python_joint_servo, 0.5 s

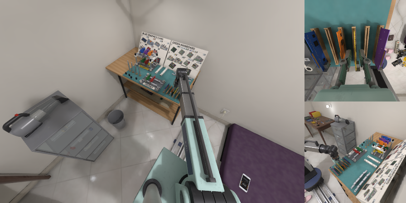R joints -31 86 154 140 0 -86 31, 698 384 54, 0 0 -100, 0 -100 0, 22. Torso joints 647. Base. Camera 15 210 826, 47 32 -82, 56 -83 0
arm.servo_j([-0.536, 1.498, 0.154, 0.140, -0.001, -1.495, 0.534])
arm.gripper.move(0.022)
torso.move(0.647)
base.move(0.000, 0.000, 0.000)

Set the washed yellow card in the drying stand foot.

arm.servo_j([-0.536, 1.503, 0.154, 0.140, -0.001, -1.501, 0.535])
arm.gripper.move(0.000)
